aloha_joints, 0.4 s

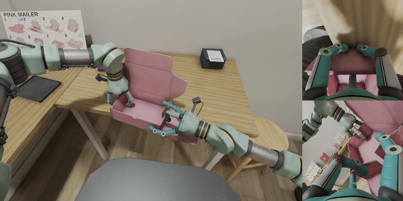R joints 42 43 -74 117 -132 1 -7, 442 31 890, 35 94 -3, 15 -9 -98, 92, tips 0 27 98, 63 30 149, -55 33 149. L joints 91 37 -106 92 -115 89 44, 530 210 821, -1 -1 -100, 96 26 -1, 32, tips 0 22 147, 19 -11 146, -25 -14 147. Torso joints 306. Base. Head 8 48. Camera 102 11 1339, 66 9 -75, 14 -99 0
[1.596, 0.649, -1.845, 1.605, -2.004, 1.552, 0.759, 0.22, 0.000, 0.022, 0.147, 0.019, -0.011, 0.146, -0.025, -0.014, 0.147, 0.730, 0.742, -1.284, 2.045, -2.304, 0.019, -0.127, 0.64, 0.000, 0.027, 0.098, 0.063, 0.030, 0.149, -0.055, 0.033, 0.149, 0.306, 0.000, 0.000, 0.000, 0.140, 0.839]

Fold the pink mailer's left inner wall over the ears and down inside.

[1.643, 0.660, -1.844, 1.653, -2.008, 1.592, 0.787, 0.15, 0.000, 0.014, 0.147, 0.013, -0.008, 0.147, -0.023, -0.014, 0.147, 0.732, 0.743, -1.297, 2.034, -2.287, 0.011, -0.110, 0.68, 0.000, 0.027, 0.098, 0.065, 0.046, 0.146, -0.052, 0.033, 0.149, 0.306, 0.000, 0.000, 0.000, 0.141, 0.839]
